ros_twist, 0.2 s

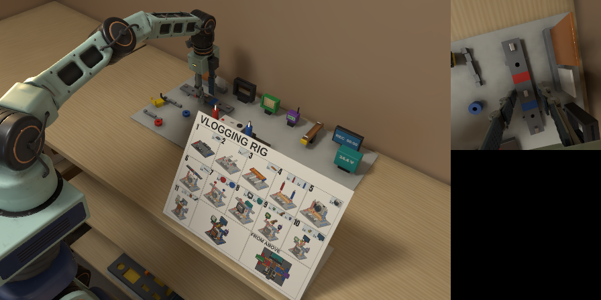R 751 95 38, 11 -1 -99, 99 0 11, 49. Base. Camera -198 -658 912, 60 41 -69, 61 -79 5

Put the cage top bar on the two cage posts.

twist: {linear: {x: 0.003, y: 0.003, z: -0.017}, angular: {x: 0.00, y: 0.00, z: 0.00}}
gripper: {position: 0.049}
cmd_vel: {linear: {x: 0.000, y: 0.000}, angular: {z: 0.00}}
